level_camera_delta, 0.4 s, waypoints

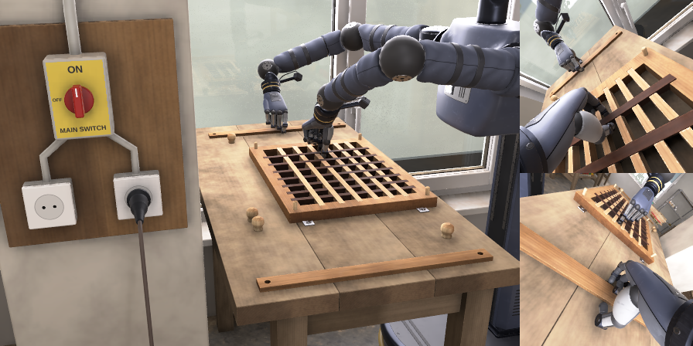R 59 590 1859, 0 100 -2, 21 -2 -98, 26, tips 16 19 107, 16 75 108, 6 43 75, -10 40 66, -22 39 60. L 170 565 1568, -1 100 0, 21 0 -98, 2, tips 16 -35 124, 16 -59 125, 6 -45 62, -10 -43 56, -22 -42 51. Base. Camera 587, -1 37 93, 100 2 0

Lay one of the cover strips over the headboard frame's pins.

R501501500500500500492t501504500i502492500m500500500r500500500l500500499 L501500501500500500506t500503500i499497500m500500500r500501500l501501500 B500500500
